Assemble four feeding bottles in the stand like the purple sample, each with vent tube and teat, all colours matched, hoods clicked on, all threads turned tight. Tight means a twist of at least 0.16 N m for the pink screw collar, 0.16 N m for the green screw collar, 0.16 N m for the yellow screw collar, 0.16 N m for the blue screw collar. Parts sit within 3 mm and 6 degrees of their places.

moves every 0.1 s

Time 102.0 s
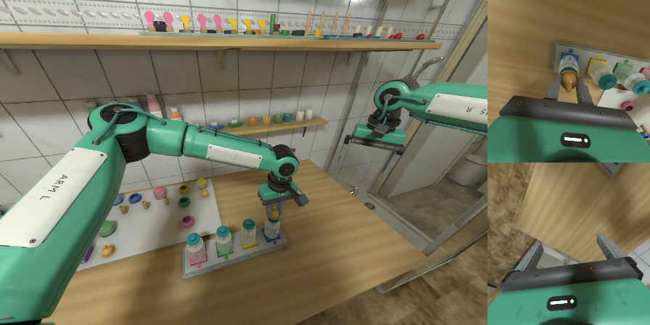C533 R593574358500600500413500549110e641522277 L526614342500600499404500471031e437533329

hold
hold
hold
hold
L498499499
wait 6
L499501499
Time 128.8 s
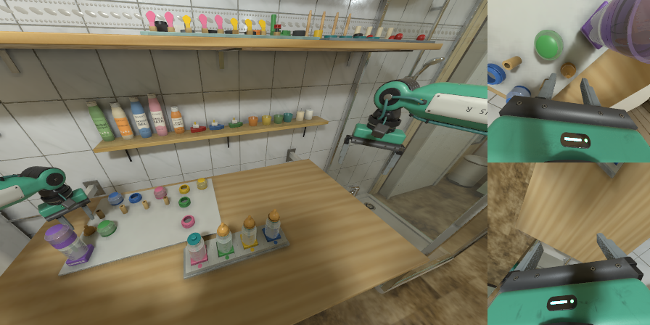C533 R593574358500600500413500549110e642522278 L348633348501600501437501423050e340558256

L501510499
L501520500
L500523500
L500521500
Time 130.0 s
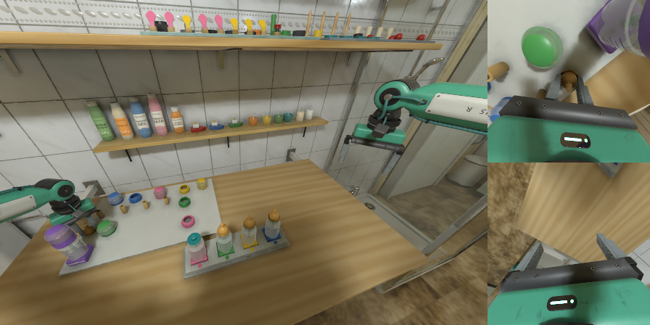C533 R593574358500600500413500549110e642522278 L347645348501600500437501423031e341560260

L501497499
L501489499500501500500
L502480498500502500500e500495498
L506471498500503500500e499494495
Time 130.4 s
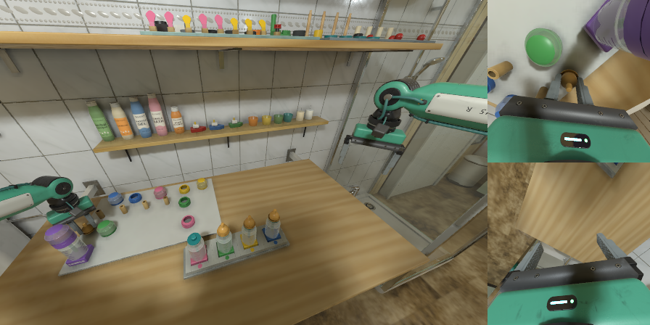C533 R593574358500600500413500549110e642522278 L348643348501600500436501423031e341559258

L513465497500504500500e499495494
L524464494500505500500e499495495
L535466491499506500500
L543473490499507500500
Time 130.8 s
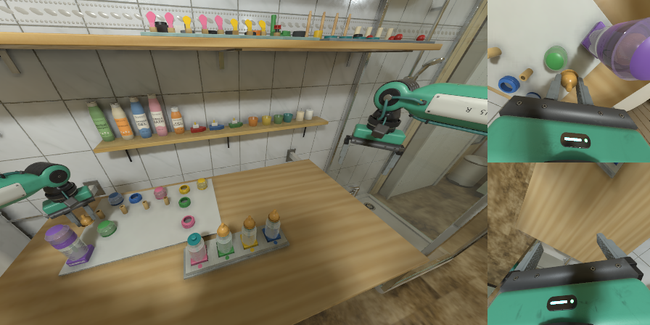C533 R593574358500600500413500549110e642522278 L358626346501600500430501429031e340557255

L548481489500507500500
L550486488500507500500
L550490488500507500500
L552491488500507499500
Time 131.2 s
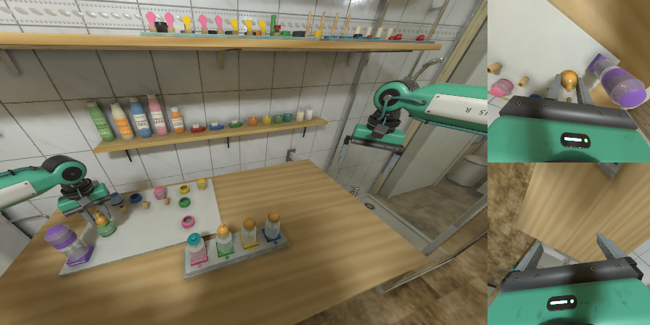C533 R593574358500600500413500549110e642522278 L379620341500600500422500437031e340557256

L552490488499506499500e505490517
L551490488499506499500e507487521
L551490488500507499500e508487522
L552491488500507500500
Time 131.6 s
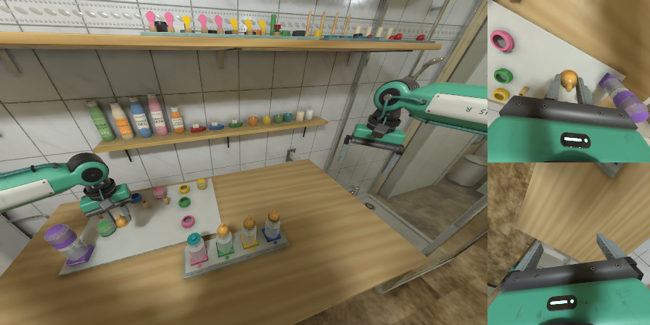C533 R593574358500600500413500549110e642522278 L402616336500600500416500445031e343552264

L552490488500507500500
L551490488500507499500
L550491488500506499500
L550491488500506499500e521483535
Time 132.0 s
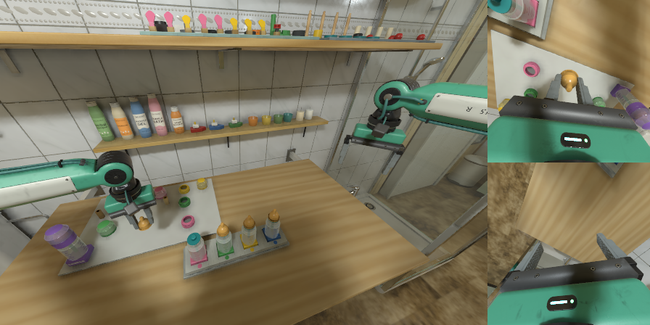C533 R593574358500600500413500549110e642522278 L424612331500600500411500454031e349546277

L551491488500507499500e525481537
L552491488500507500500e527482538
L550492488500507500500e531485538
L547496489500506499500e532487535
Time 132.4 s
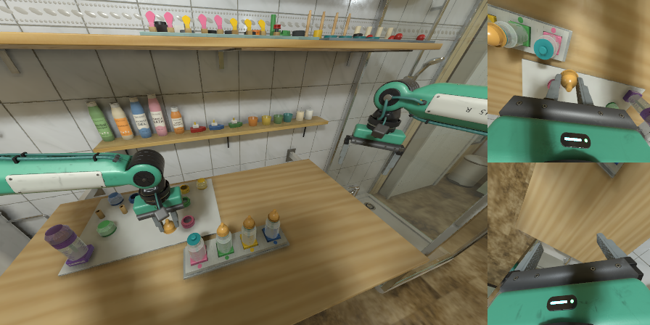C533 R593574358500600500413500549110e642522278 L447608325500600500407500464031e361538293

L541501489500505499500
L530506492500505499500
L520510495500504499500
L510510497
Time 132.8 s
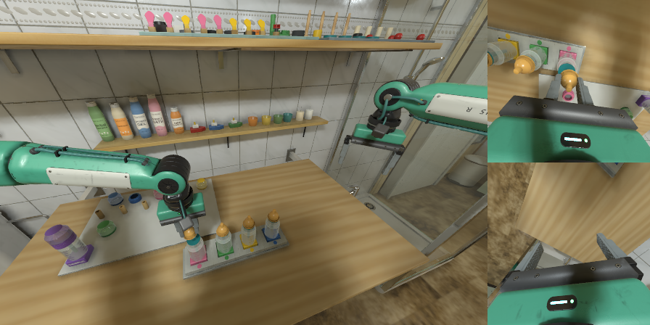C533 R593574358500600500413500549110e641522278 L461611322500600499404500470031e371536304

L503508498
L500504499
L499501499
hold
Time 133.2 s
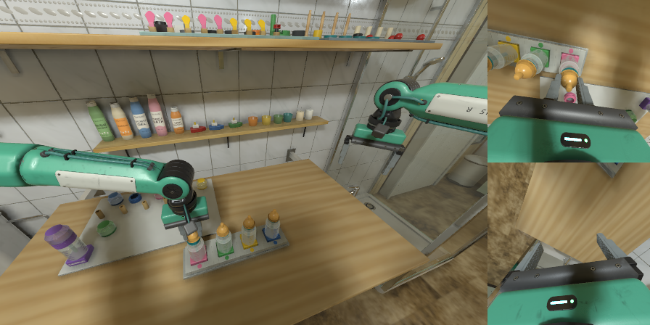C533 R593574358500600500413500549110e642522278 L462613322501600499404500471031e372537306

hold
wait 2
L498499499
L498500499
hold
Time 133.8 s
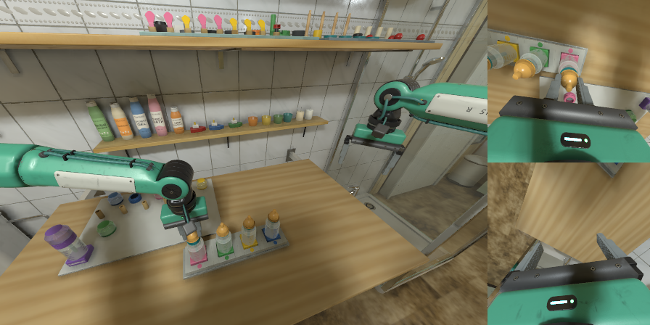C533 R593574358500600500413500549110e642522278 L461614322501600499404500471031e372537305

hold
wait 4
L499502499
L499505500
L500505500
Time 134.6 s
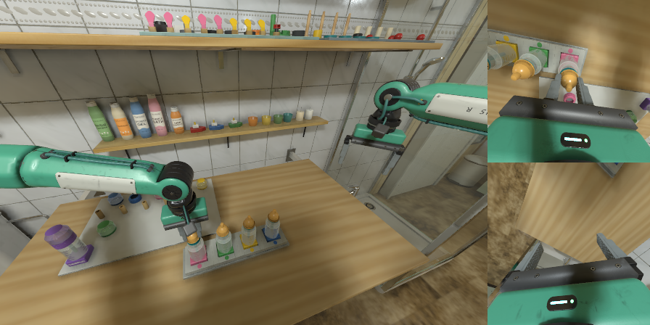C533 R593574358500600500413500549110e642522278 L461615322501600499404500471031e372538306

L500504499
L499503499
L499502499
hold
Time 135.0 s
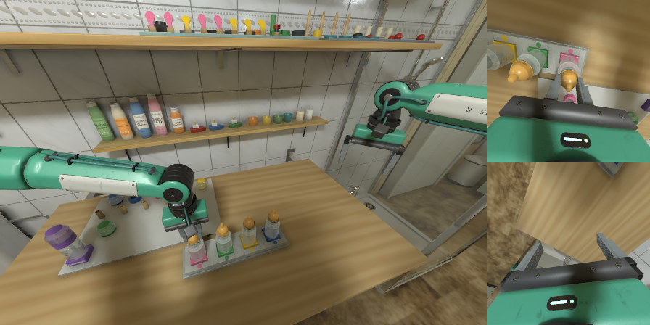C533 R593574358500600500413500549110e642522278 L461616322501600499404500471031e372539306

L500500499
hold
hold
L500499499500500500516
hold
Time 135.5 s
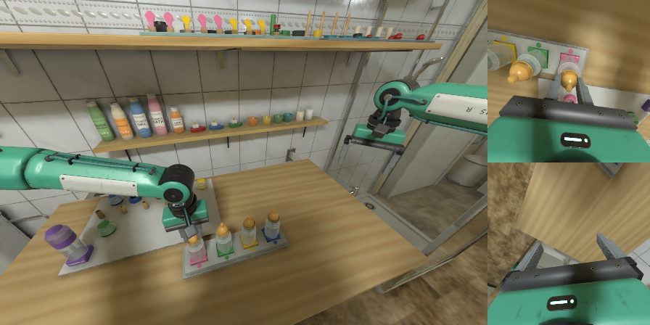C533 R593574358500600500413500549110e642522278 L462617322500600499404500471037e372539306

hold
hold
L499498499
L499491499
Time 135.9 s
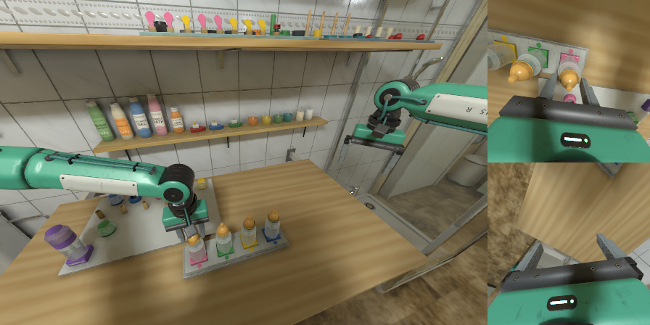C533 R593574358500600500413500549110e642522278 L461616322500600499404500471047e372539306

L499481499
L499471499500499500500e500485494
L497464501500497500500e498482491
L489460507500496500500e492485486
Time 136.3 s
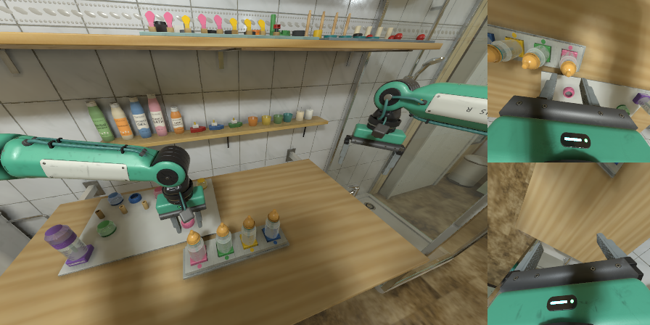C533 R593574358500600500413500549110e641522278 L460602323501600499405500468047e371533303

L480462513500496500524
L470477520500495500500
L462495525500495500500
L459509528500495500500
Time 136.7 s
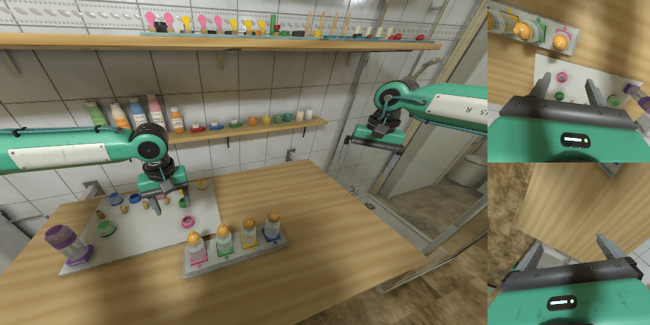C533 R593574358500600500413500549110e642522278 L447595333501600500408501461071e363533294

L461516527500495501500e486514488
L462519527500495501500e489512490
L462519527500495500500e490512491
L462519526501495500500
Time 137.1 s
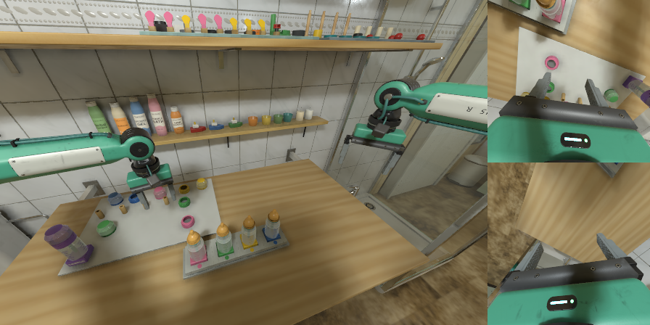C533 R593574358500600500413500549110e642522278 L430603346501600499411501454071e357539289

L462519526501495501500
L462519527500496501500
L462520527501496500500
L463520526501495500500
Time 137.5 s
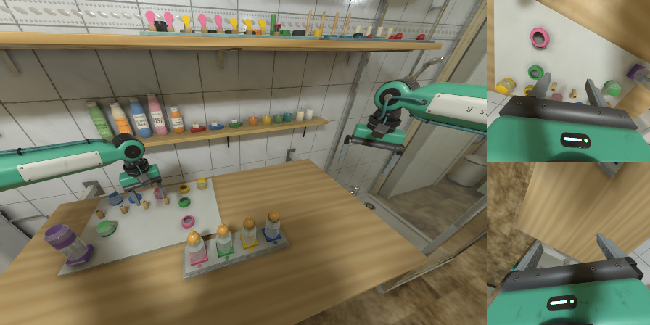C533 R593574358500600500413500549110e642522277 L413613358501600499415501448071e354545286

L463519526501495501500e501507504
L463518527501495501500e503505506
L463518527500495500500e505506509
L463519527500495500500
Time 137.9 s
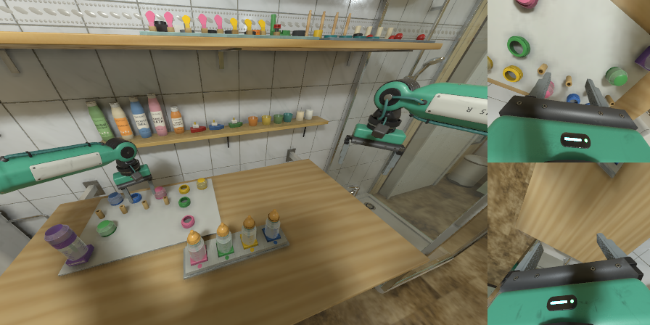C533 R593574358500600500413500549110e642522278 L398620369501600499418501442071e355548288

L463519527501495501500
L463519527501495501500
L464518526501496500500
L467517524501496500500
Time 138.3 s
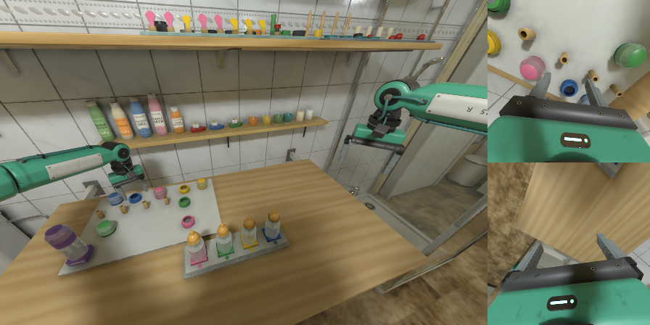C533 R593574358500600500413500549110e642522277 L379630383501600499423501436071e358553293

L470515522501496501500e514509519
L477511518501497501500e514506518
L484507513501498500500
L490505508501498500500
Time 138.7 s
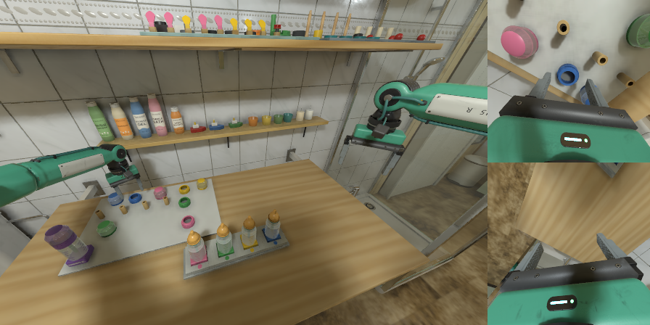C534 R593574358500600500413500549110e642522277 L370635390501600500426501433071e362557299

L494502504
L498500502
L500499500
hold
hold
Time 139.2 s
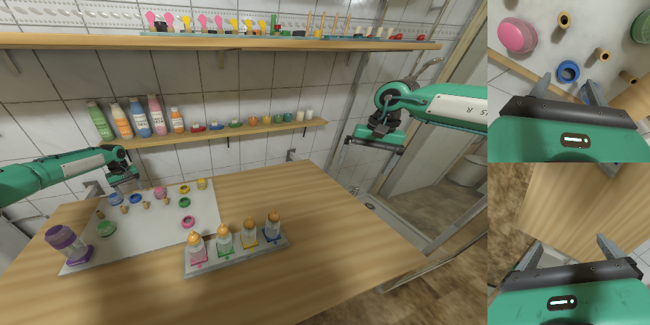C533 R593574358500600500413500549110e642522277 L368636391501600500427501432071e363558300

hold
hold
hold
L501498499
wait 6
L501508498
L501516498
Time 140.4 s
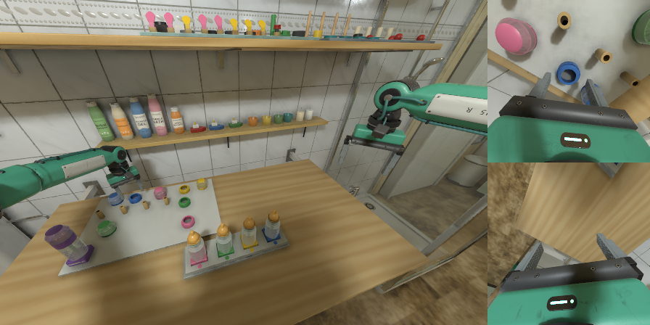C533 R593574358500600500413500549110e642522277 L369639391501600500427501432071e363558300

L501519499
L501517499
L501512499
L501507499
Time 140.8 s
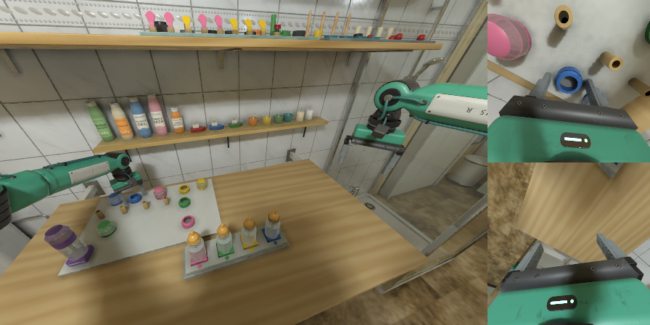C534 R593574358500600500413500549110e642522277 L369646391501600500427501432071e364562301

hold
hold
L500499499500500500471
hold
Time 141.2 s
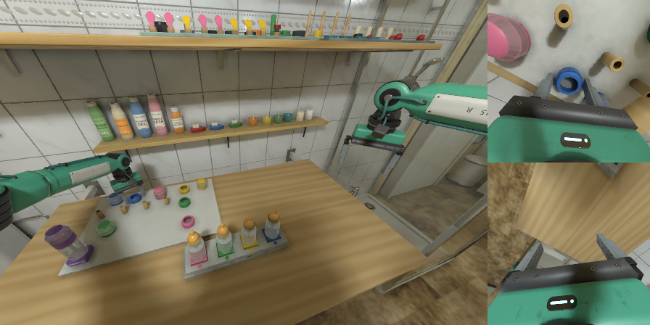C533 R593574358500600500413500549110e642522277 L369646391501600500427501432053e364563302

hold
hold
L500497498
L501489498
L502480499500499500500
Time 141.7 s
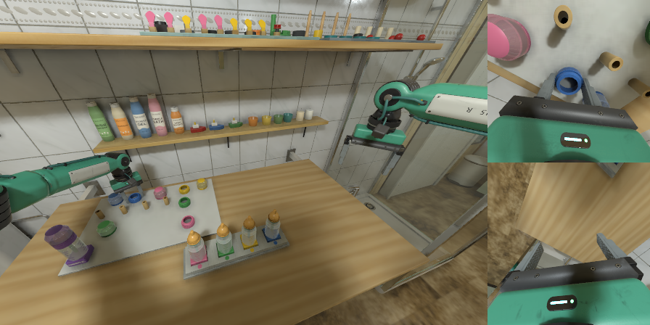C534 R593574358500600500413500549110e642522277 L369646391501600500427501432052e364562301

L507471497500498500500e500485500
L515467494500497500500
L528469490500496500500
L540476486500495500500
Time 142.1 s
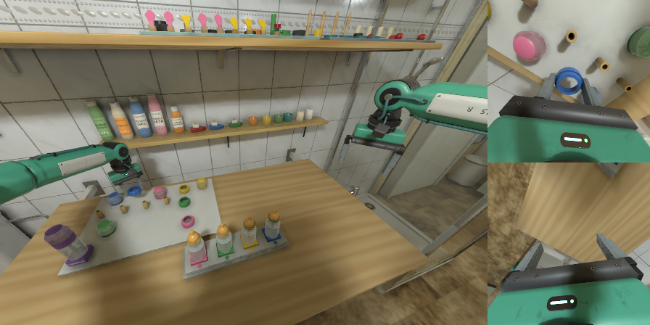C533 R593574358500600500413500549110e642522277 L376632389501600501430501429052e362554298

L546482485500495500500
L549486484499496500500e504489503
L550487484499496500500e506489505
L549487484500496500500e507490506
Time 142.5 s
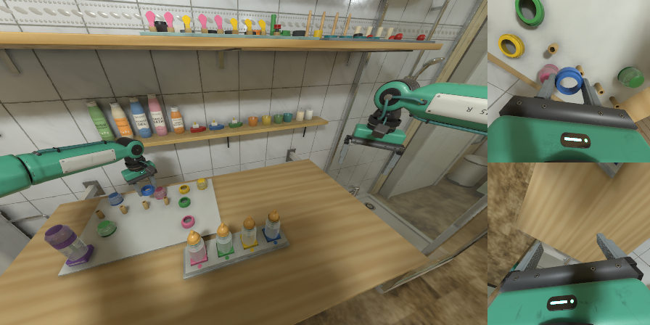C533 R593574358500600500413500549110e642522277 L395626383500600500435500424052e362549298

L549487484500496499500e508491507
L549487484500495499500e511490510
L549487484500495500500
L549487485500496500500
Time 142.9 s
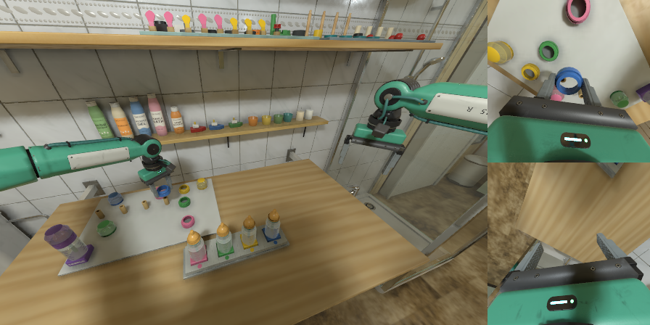C533 R593574358500600500413500549110e642522277 L419619376500600500441500419052e366544301

L549487484499496499500
L548488484499496499500e518490515
L549487484500496500500e521488516
L549486483500495500500e524488517
